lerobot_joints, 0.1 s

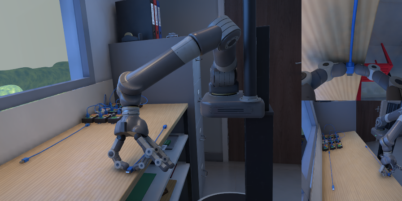R joints -99 58 -57 88 -86 -69 37, 322 640 6, -6 34 -94, -100 -2 6, 12, tips 0 -22 158, 30 124 157, 0 14 161, -30 122 159. Torso joints 708. Base. Camera -11 1330 378, 33 -92 -19, -94 -32 -9
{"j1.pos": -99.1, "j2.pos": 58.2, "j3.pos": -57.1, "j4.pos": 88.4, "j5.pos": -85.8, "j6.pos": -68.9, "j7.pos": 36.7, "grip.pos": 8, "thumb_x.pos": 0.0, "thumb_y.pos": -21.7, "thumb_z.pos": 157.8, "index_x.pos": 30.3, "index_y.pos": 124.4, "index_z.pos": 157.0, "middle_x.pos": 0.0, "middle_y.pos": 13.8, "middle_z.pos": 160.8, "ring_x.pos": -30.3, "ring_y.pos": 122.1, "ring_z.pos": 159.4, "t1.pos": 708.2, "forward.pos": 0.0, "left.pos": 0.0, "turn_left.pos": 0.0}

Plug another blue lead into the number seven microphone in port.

{"j1.pos": -99.0, "j2.pos": 58.3, "j3.pos": -56.8, "j4.pos": 88.4, "j5.pos": -85.7, "j6.pos": -69.0, "j7.pos": 36.6, "grip.pos": 0, "thumb_x.pos": 0.0, "thumb_y.pos": -6.7, "thumb_z.pos": 148.7, "index_x.pos": 30.3, "index_y.pos": 117.9, "index_z.pos": 162.5, "middle_x.pos": 0.0, "middle_y.pos": -10.2, "middle_z.pos": 143.2, "ring_x.pos": -30.3, "ring_y.pos": 119.1, "ring_z.pos": 161.9, "t1.pos": 708.0, "forward.pos": 0.0, "left.pos": 0.0, "turn_left.pos": 0.0}
